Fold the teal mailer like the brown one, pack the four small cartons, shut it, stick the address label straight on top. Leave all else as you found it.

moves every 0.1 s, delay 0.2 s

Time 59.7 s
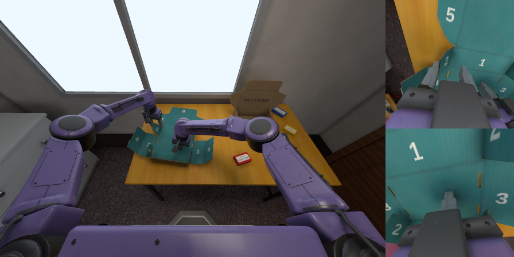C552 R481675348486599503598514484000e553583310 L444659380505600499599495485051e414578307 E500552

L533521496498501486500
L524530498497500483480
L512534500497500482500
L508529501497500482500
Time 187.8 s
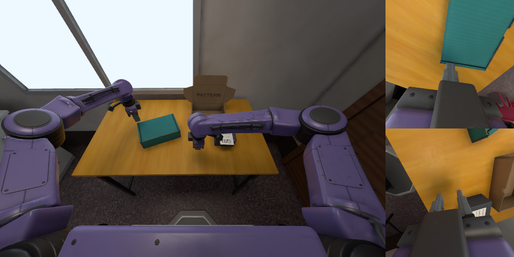C552 R506646337501598521502479598036e584569305 L418645378500600500537500407000e402566299 E500552

R567505500528501499500e558507467
R568505500528501499500e557511461
R565505500528501499500e555516456
R555504500528502499500e545520458 Le500499500
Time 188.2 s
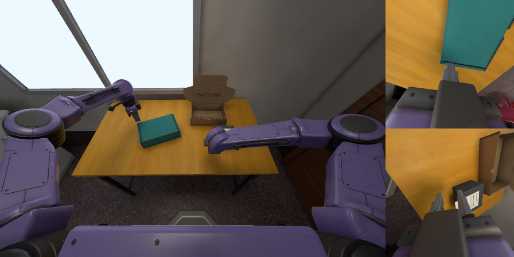C552 R527648338502588548503452588036e600569298 L418645378500600500537500407000e402566299 E500552

R542503500526501499500
R525501499519501499500 L500500500
R511500500
hold
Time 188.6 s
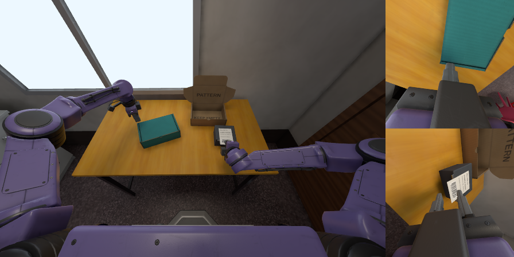C552 R544650338504571570504429571036e617576284 L418645378500600500537500407000e402566300 E500552

hold
hold
hold
hold
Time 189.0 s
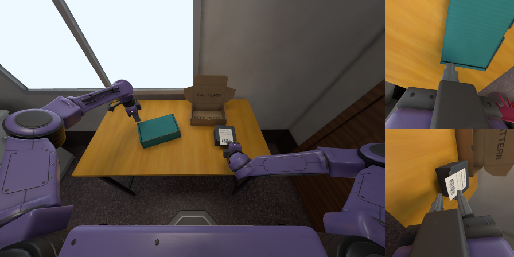C552 R547650338504564577504423564036e619577281 L418645378500600500537500407000e402566299 E500552

hold
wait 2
R503509508500499500500 L501499500
R506516515
R506517522
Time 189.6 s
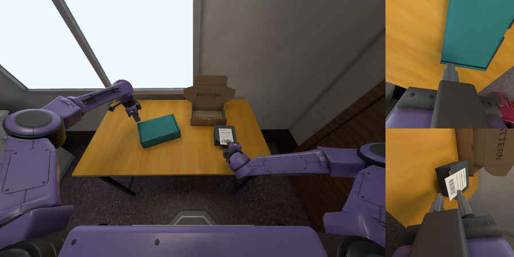C552 R547650338504564576504423564036e618577281 L418645378500600500537500407000e402566299 E500552

R504511523 L500500500
R502505521
R501500516500500500492
R500495510
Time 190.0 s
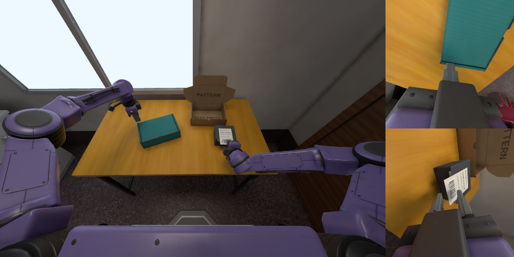C552 R548655344504564576503423564036e617578283 L418645378500600500537500407000e402566299 E500552

R500492506500500500482
R500491504
R500495503500500500490
R500497499
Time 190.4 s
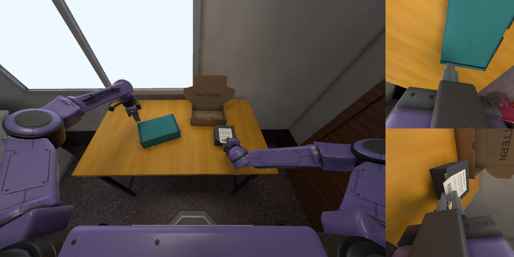C552 R548654348503565576503424565015e616577284 L418645379500600500537500407000e402566300 E500552

R500500496
R500501495
hold
hold
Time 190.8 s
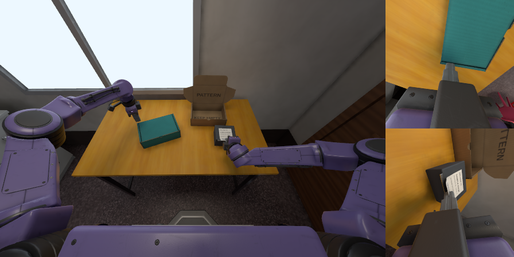C552 R549652348504564576503423564000e616576284 L418645378500600500537500407000e402566299 E500552

hold
R500495499
R500490497
R500486496
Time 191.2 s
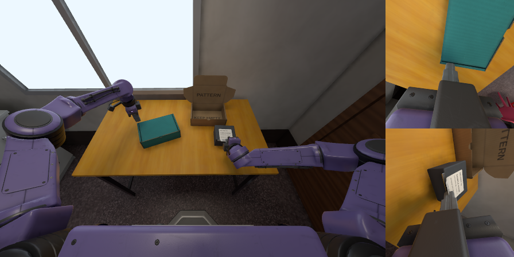C552 R549653348504564576503423564000e617576284 L418645378500600500537500407000e402566299 E500552

R500485495
R500481496
R499478495e507496491
R499476494e508494490
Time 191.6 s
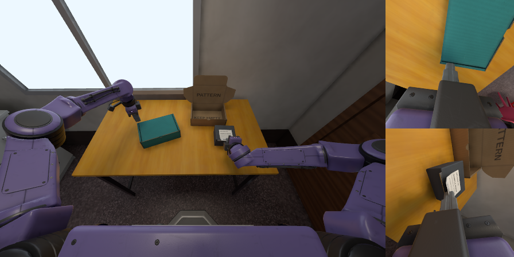C552 R549649347504564577503423564000e618575282 L418645379500600500537500407000e402566300 E500552

R497474494
R484468497500499500500
R467464502500498500500
R448471509500495500500
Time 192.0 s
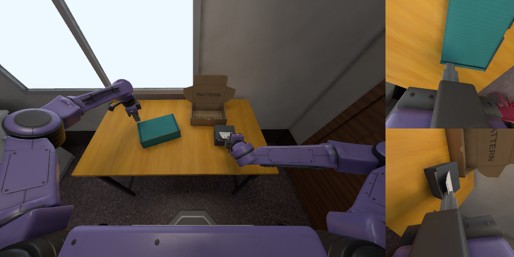C552 R548642345504564576503424564000e620572279 L418645378500600500537500407000e402566299 E500552

R436484516500493500500e455489544
R429495520500492500500e446497546
R427501521500492500500e444501542
R427502521500492500500e441503537
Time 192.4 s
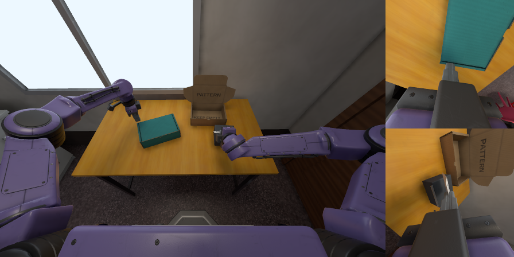C552 R534631347500564577500423564000e611566289 L418645379500600500537500407000e402566300 E500552

R427503521500491501500e442505530
R426502522500491501500e441507525
R426503522501491501500e441510520
R427502523501491500500e442508515
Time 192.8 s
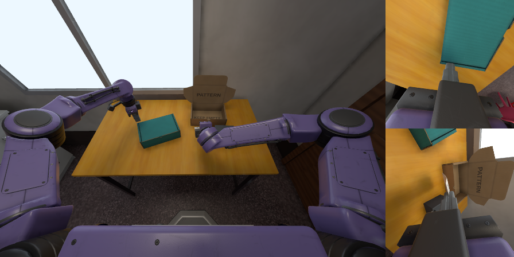C552 R512631354494564576495424564000e591567302 L418645378500600500537500407000e402566299 E500552

R427503522500491500500e440511511
R428502522500491500500e442510506
R427502522500491501500e440514502
R428503523501491501500e438515498
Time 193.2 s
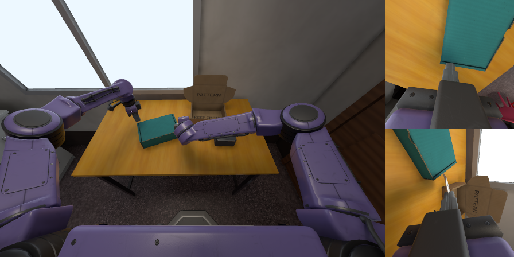C552 R487632361487564575488423563000e570570308 L418645378500600500537500407000e402566299 E500552

R430502522501491501500e439515492
R440501519501491501500e447513490
R453501514501492501500e460512489
R473501509501494501500
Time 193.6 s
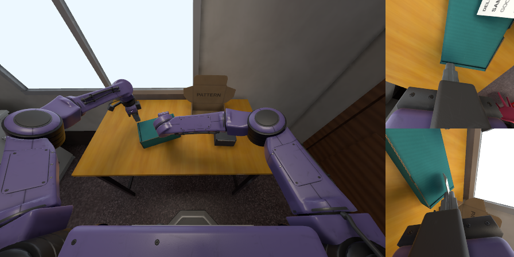C552 R459633370478565573481424562000e549575308 L418645378500600500537500407000e402566299 E500552

hold
R498500503
hold
hold
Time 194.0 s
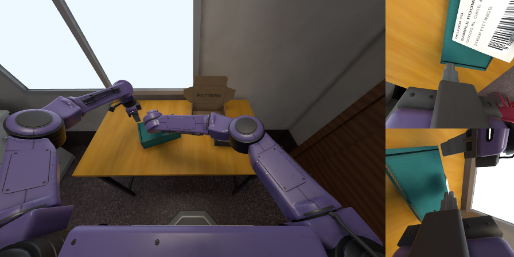C552 R447634373473564572477423560000e538579305 L418646379500600500537500407000e402567300 E500552

R500500500
R500504500e501506500 L502500501e501505500
R500510501 L507500502
R502517498 L515501504499501499500
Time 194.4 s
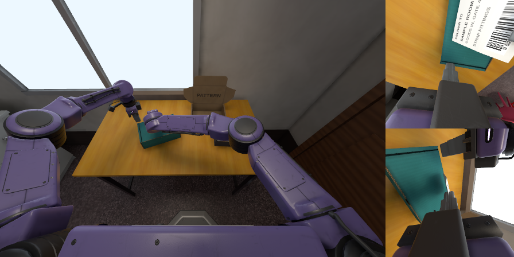C552 R447634374472564572477423560000e538579305 L418646378500600500537500407000e402567300 E500552

R504519493500499500500 L524501506
R506522487 L531504508
R506523486 L538506509500500500500
R506524486e504512501 L540509510
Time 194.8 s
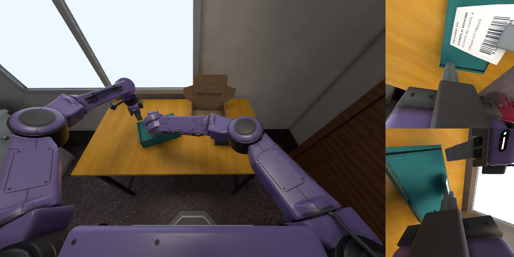C552 R447637373472564572477423560000e539579305 L422644380501600500536499407000e405566301 E500552

R505525489 L540512510
R504523491 L534517508
R502520494 L526520506
R501515496 L516521504
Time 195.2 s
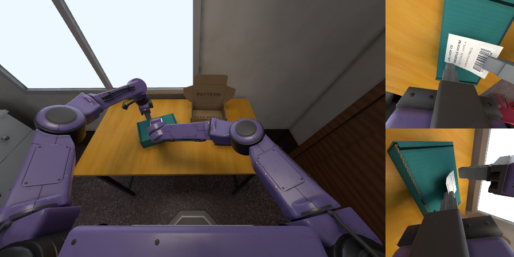C552 R449645369472564572477423559000e540583306 L435647383500600499536499407000e414569305 E500552

R500510498 L508520502
L503516501
hold
L501501498
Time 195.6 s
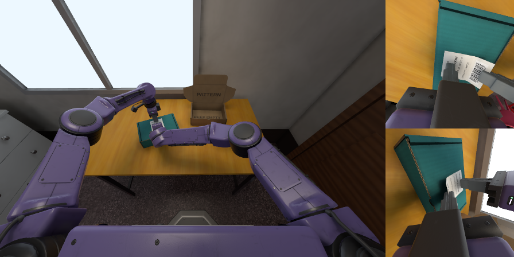C552 R449651367472564572477423559000e540585305 L442653385501600499536499407000e421574308 E500552

L502495495
L505492489e485486495
L507492482e480483493
L507498479e481489495
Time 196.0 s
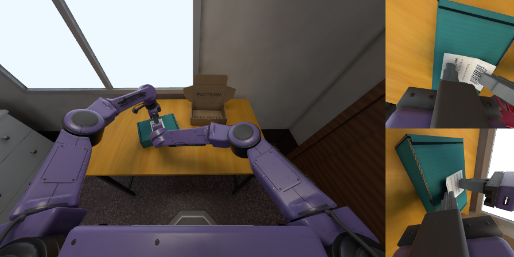C552 R449651367472564572477423559000e540586305 L442655385500600500536500407000e421574308 E500552

L506508484
R500499500500500500514 L503512491
R500498502
R502496497 L501505499
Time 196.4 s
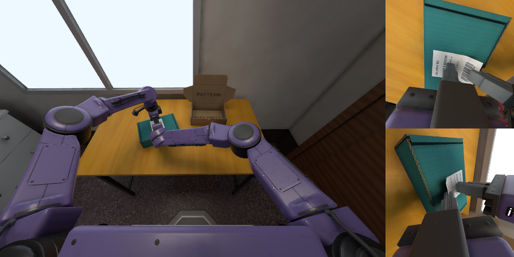C552 R449651367472564572477423559000e540586305 L445654379500600500536500407000e415570306 E500552

R505495486e510497504
R510493474500500500506e518495506 L501500497
R514489465e523492507 L502491494
R517482458500500499510e525487507 L506487485
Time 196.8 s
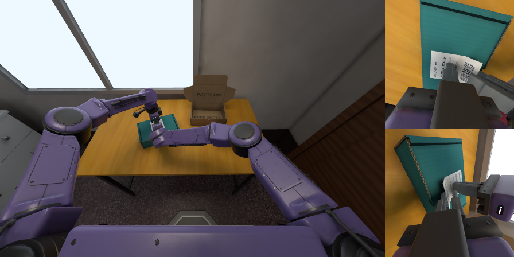C552 R450651366471564572477423559014e541585306 L445656378500600500536500407000e415571306 E500552

R519475453e525484506 L510488474
R516475459 L512498469
R510483475 L510512475
R504494490 L506518486
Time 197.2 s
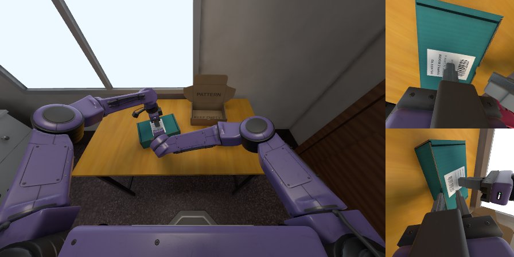C552 R455645352472564571476423559030e549581308 L447653373500600500536500407000e412566304 E500552

L502515495
L500506499500500500500
R500500500 L500505499
hold
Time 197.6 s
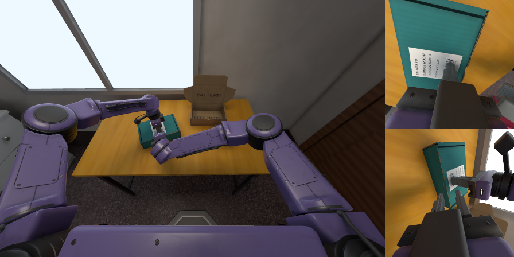C552 R458642346472564572476423559030e552579309 L449657367500600500536500407000e409565303 E500552

hold
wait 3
R500501502
hold
hold
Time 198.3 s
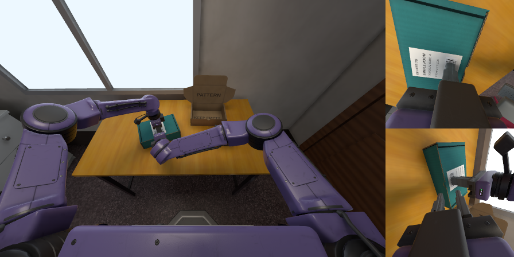C552 R458642346472564572476423559030e552579309 L449657368500600501536501407000e409565303 E500552

hold
R499491500 L500495500
R502481501499501500517 L497485498499499500528
R517475507494505501500 L484471491499495500500
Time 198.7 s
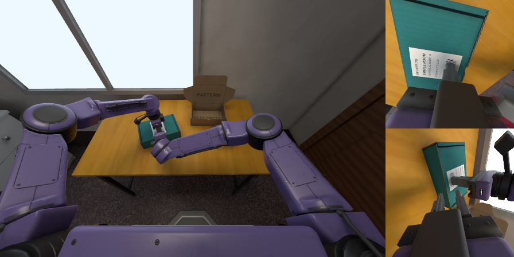C552 R458642346472564572476423559030e552579309 L449657367500600501536501407000e409565303 E500552

R535476513489509501528e530485503 L468461482500490500540
R550483519483514500500e538487501 L455460474500485500540e456473467
R557491522479517500507 L447463469500481500528
R559497524476520500500 L443468467499479500500
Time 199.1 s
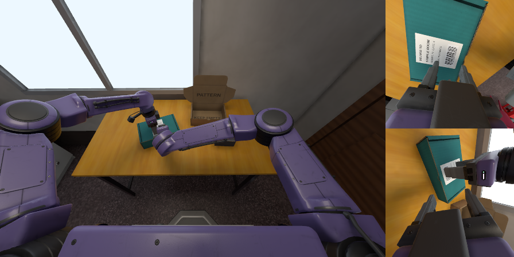C552 R465635349476569568481428567072e557575309 L443648364500600500543500410066e405560300 E500552

R558498524475521500500e530495497 L443470468499479500500
R551499520475521500500 L452475472499479500500
R540499514476519501500 L463481478499480500500
R524499508483513501500 L478489486499485500500
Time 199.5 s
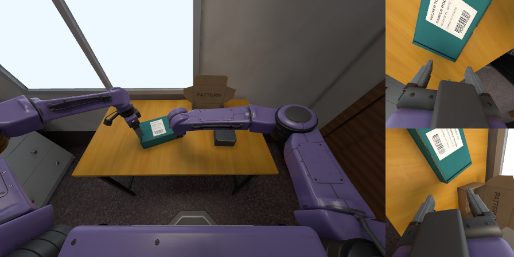C552 R484633357490586550499449586080e569571309 L424636353500600501563500422080e389552285 E500552

R511500504 L489495494
hold
hold
hold
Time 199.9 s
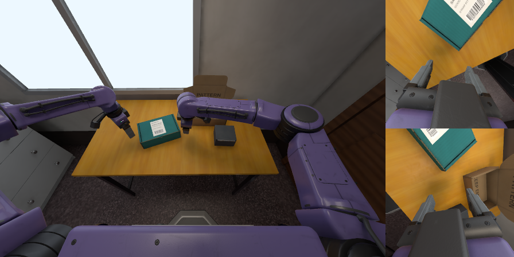C552 R492633360495594535512466593080e572571308 L417633348501600500575500433080e382550277 E500552

hold
hold
hold
hold
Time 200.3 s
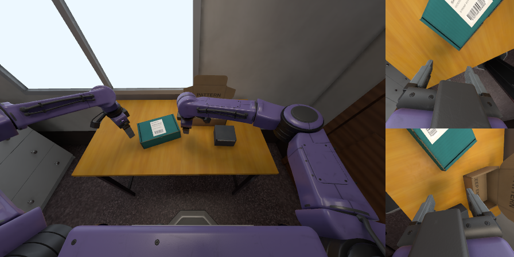C552 R492633360495594535512466593080e572571308 L416633348500600500575500433080e382550277 E500552

hold
hold
hold
hold
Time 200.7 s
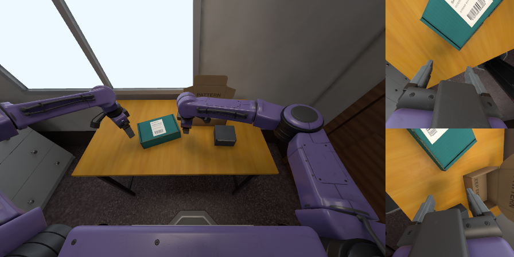C552 R492633360495594535512466593080e572571308 L416633348500600500575500433080e382550277 E500552

done
